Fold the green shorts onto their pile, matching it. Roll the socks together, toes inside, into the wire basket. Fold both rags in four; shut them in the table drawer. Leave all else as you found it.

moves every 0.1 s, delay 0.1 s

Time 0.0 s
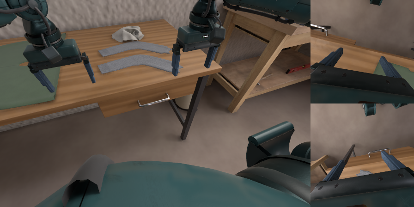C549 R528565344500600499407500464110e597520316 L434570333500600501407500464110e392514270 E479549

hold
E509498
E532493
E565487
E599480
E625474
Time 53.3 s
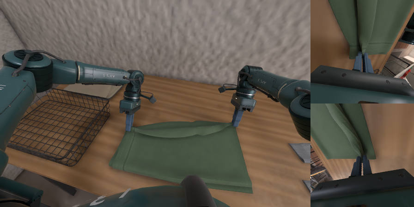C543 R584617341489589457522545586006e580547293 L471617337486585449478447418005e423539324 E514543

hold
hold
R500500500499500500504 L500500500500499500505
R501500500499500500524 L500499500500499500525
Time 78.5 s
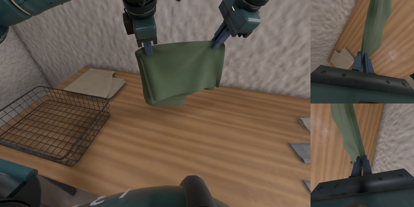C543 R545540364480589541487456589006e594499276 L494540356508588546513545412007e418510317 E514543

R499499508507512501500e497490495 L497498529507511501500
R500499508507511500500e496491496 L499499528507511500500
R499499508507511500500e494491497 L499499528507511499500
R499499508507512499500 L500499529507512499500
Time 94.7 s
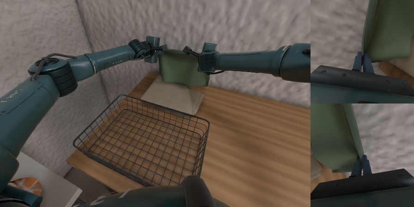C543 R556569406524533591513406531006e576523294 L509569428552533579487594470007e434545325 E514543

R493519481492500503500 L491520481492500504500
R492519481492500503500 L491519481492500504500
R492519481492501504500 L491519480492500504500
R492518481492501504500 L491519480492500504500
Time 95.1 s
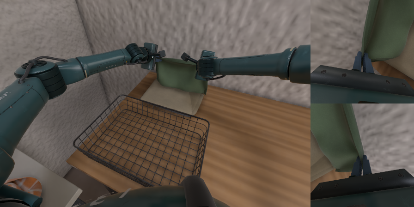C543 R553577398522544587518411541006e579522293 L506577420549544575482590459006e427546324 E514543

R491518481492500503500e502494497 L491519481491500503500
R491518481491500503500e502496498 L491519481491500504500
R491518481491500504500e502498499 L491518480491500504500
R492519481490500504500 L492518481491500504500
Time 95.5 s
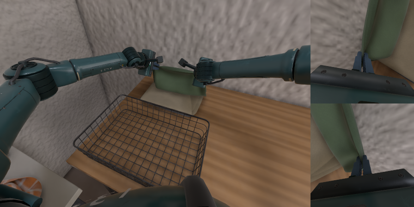C543 R549585390520555581523417551006e580520292 L502585412547555569477583449006e422546323 E514543

R493518482490500504500 L492518482490500504500
R492517483490500505500 L492517482490500505500
R493517483490500505500 L492516483490500505500
R492517484490500504500 L493516484490500505500
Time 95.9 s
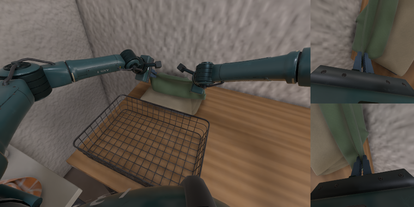C543 R546592383516567572528427562006e582521292 L499592404543567561473574438006e418546322 E514543

R493516484490500504500 L493516484490500504500
R493515485490500505500 L493514485490500504500
R494513486490500505500 L494514486490500505500
R494513486489500504500 L495512487490500505500
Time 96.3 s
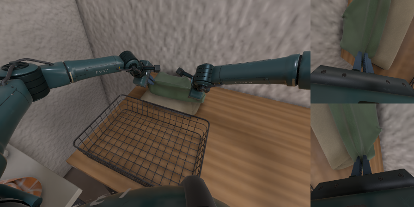C543 R543598376511578562532438572006e583522292 L496598398538578550469562428006e417546321 E514543

R495512487489500504500 L495512487490500504500
R495512487490500505500 L494511487490500504500
R495511488490500505500 L494511487490500505500
R495509490492500504500 L496508490491500504500
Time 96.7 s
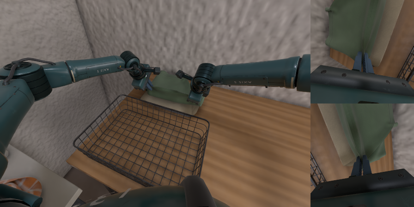C543 R541603371505586550536452580006e584524292 L493603392533586538465549420006e418546322 E514543

R497506493494500502500 L497506493493500503500
R498503497496500501500 L498503496
hold
hold
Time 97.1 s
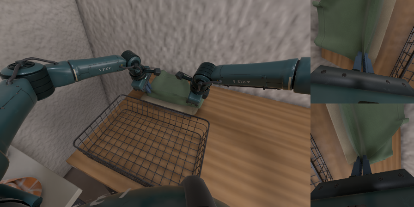C543 R540606369503590543537459583006e584526292 L492606390530590531464541417006e420546322 E514543

hold
hold
R500500498501500500500 L499501498
R499501496 L498502496501500500500
R498502493502500499500 L497503494502500499500
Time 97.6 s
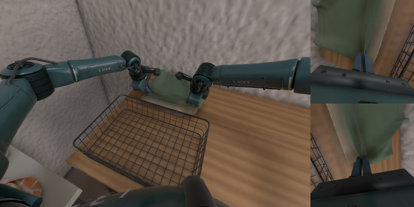C543 R540606368503590544537459583006e584526292 L492606389530590532463541417006e420546322 E514543

R497503492502500499500 L496503492502500499500
R496503491502500499500 L495503491502500499500
R497503491502500499500e499493499 L496503491502500499500
R498503493502500499500e499494499 L497503493
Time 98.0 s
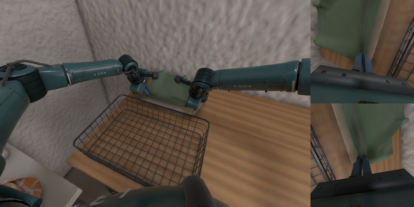C543 R538607365504588546536455582006e585525291 L491607386532588534464545418006e416546320 E514543

R498502495 L497502495501500500500
R499501497 L498501497
R500500499500500500500
hold
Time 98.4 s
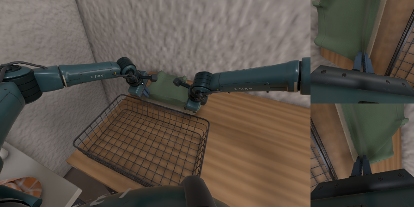C543 R538607363504588548536454581006e584523291 L490608384532588536464546419006e413547319 E514543

hold
R499501496497500501500 L499500496497500501500
R497501493494500501500 L497501493494501502500e504494503
R498500494495500501500 L498500495e501494501
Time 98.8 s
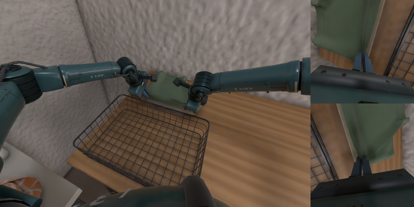C543 R537608362504589546536456582006e585524291 L490608383531589533464544418006e413547319 E514543

L499500498498500501500
hold
R500500500
R500500500500501500510 L500500500500500500505
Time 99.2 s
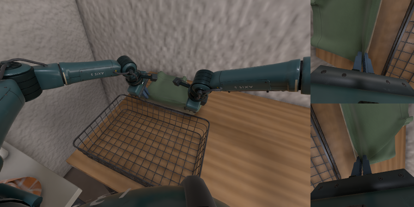C543 R537608361503590543536459584006e585524291 L489608382530590530463541416006e414545320 E514543

R500500500499500500503
R500500500499500501512 L500499500500500501511
R500499501499500501500
R500499500499501501519 L500498500499500501508
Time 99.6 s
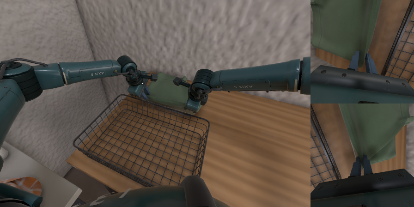C543 R537608361502591542537460584013e585524291 L489608382530590530463540416021e414545320 E514543

hold
R499500500499500501500 L500498501
hold
hold
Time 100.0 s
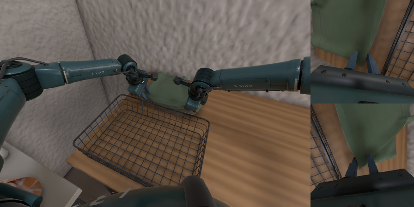C543 R537607361502591541538461584028e585524291 L489607383529591530462539416028e414545320 E514543

hold
R500493500 L500494499499500500500
R500486498499500500504 L500487497499500501503
R499477496 L499478495498500501500
R498472494499500500506 L498473494498499501503
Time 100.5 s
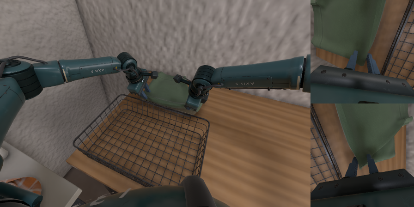C543 R537605361502591541538462584028e585523290 L489605382529591529462538416031e414543320 E514543

R497469492 L496471493499499500500
R498470489500500500503 L494470492500500500504
R500471488 L490471493501500500500
R502472486501500499504 L488472492501500500503
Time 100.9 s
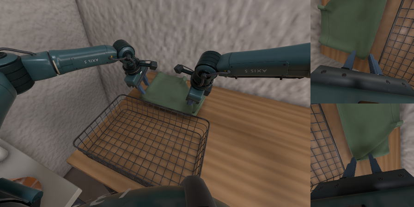C543 R536592358502592540538462584037e588516288 L488593379528592528463537415038e411538319 E514543

R504474483e509479487 L486474491501500499500
R505475481501500499504 L484475491501500499504
R508478479502500499500 L480477492502500499500
R509480478502500499503 L477480492502501499503
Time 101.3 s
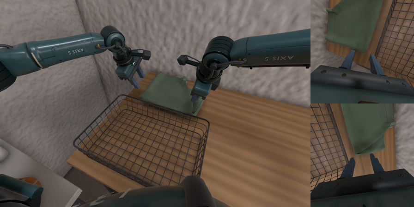C543 R538581351503591542537460584045e592508282 L482581376529591530463539416045e404534315 E514543

R512483477502500499500 L475483493502500499500
R513486477 L475486494
R512490480501500499500 L478490495501500500500
R508494486 L484493497
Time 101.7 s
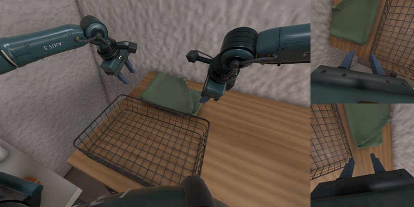C543 R542574342504589545537457583048e599502274 L472574373530590532464542417048e395533309 E514543

R505497493 L491497498
R502500497500500500500 L497499500500500500500
hold
hold
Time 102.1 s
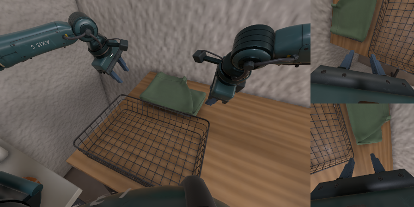C543 R545572338504589545536456582048e602501271 L467572372530589533464543417048e392533306 E514543

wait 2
B500498500
B499496500
B499494499
B499493499
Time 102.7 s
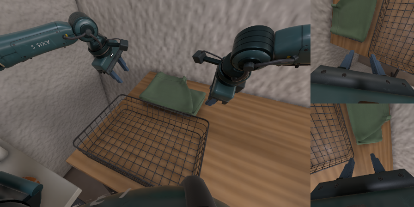C543 R545572338504589545536456582048e602501271 L467572372530589533464543417048e392533306 E514543

B498491499
R500500501 B498490499
B498488499
B498487499
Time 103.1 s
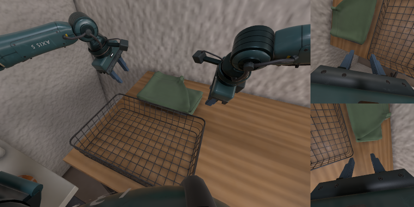C543 R545572338504589545536456582048e602501271 L467572372530589533464543417048e392533306 E514543

B497485498
B496484498
B496482498
B496481498
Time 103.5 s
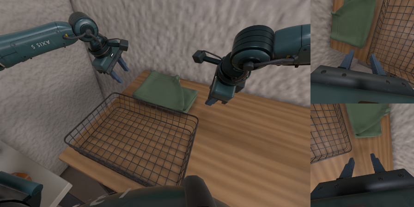C543 R544572338504589545536456582048e602501271 L467572372530589533464543417048e392533306 E514543

B496479498
B496478498
B496476497
B495475497
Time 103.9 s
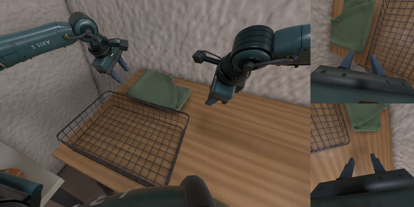C543 R544572338504589545536456582048e602501271 L467572372530589533464543417048e392533306 E514543

B495474497
B495473497
B495471497
B494470497
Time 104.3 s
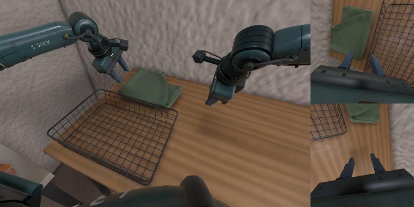C543 R544572338504589545536456582048e602501271 L467572372530589533464543417048e392533306 E514543

B494469497
B494468496
B494467496
B493466496
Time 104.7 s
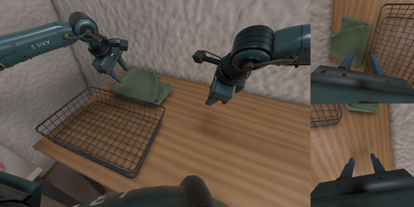C543 R544572338504589545536456582048e602501271 L467572372530589533464543417048e392533306 E514543

B493465497
B493464496
B493463496
B493462496
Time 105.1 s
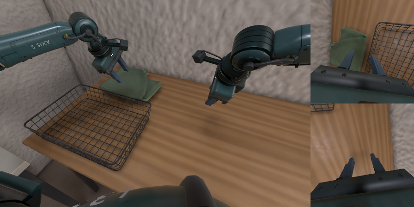C543 R544572338504589545536456582048e602501271 L467572372530589533464543417048e392533306 E514543

B492461496
B492461496
B492460496
B493460496
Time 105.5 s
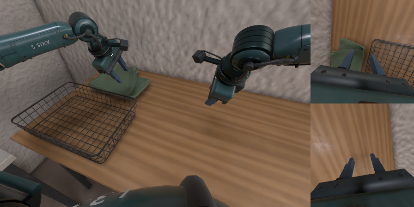C543 R544572338504589545536456582048e602501271 L467572372530589533464543417048e392533306 E514543

R500500500 B492460495
B492459495
B492458495
B492458496
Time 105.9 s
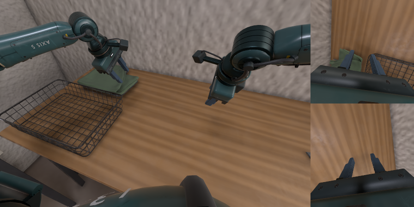C543 R544572338504589545536456582048e602501271 L467572372530589533464543417048e392533306 E514543

B492458496
B492458495
B492457495
B491457495
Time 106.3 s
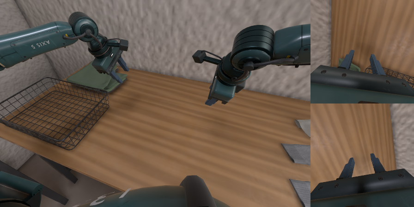C543 R544572338504589545536456582048e602501271 L467572372530589533464543417048e392533306 E514543

B491457496
B492458496
B492457495
B492457495
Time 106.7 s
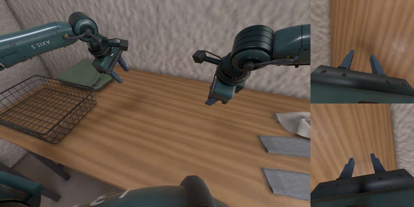C543 R544572338504589545536456582048e602501271 L467572372530589533464543417048e392533306 E514543

B492458495
B492459496
B492459496
B492458496
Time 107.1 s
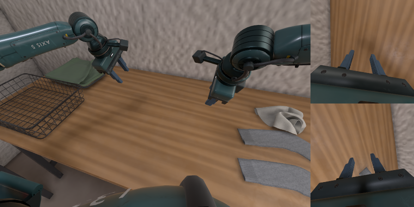C543 R544572338504589545536456582048e602501271 L467572372530589533464543417048e392533306 E514543

B492459495
B492459495
B492460496
B492461496
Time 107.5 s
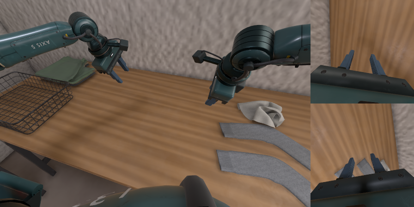C543 R544572338504589545536456582048e602501271 L467572372530589533464543417048e392533306 E514543

B492462496
B493463496
B493463496
B493464496
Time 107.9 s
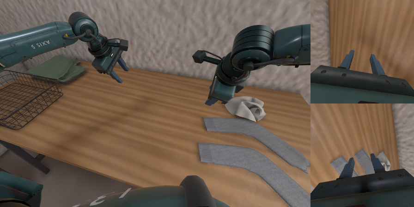C543 R544572338504589545536456582048e602501271 L467572372530589533464543417048e392533306 E514543

B493465496
B494466496
B494467496
B494468497
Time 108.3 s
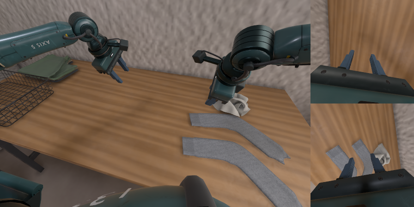C543 R544572338504589545536456582048e602501271 L467572372530589533464543417048e392533306 E514543

B494469497
B494470497
B494471497
B495473497
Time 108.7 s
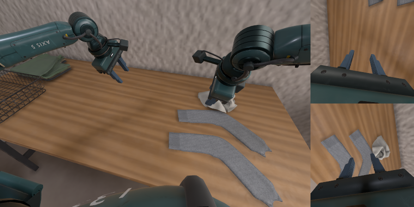C543 R544572338504589545536456582048e602501271 L467572372530589533464543417048e392533306 E514543

B495474497
B495475497
B495477497
B496478498
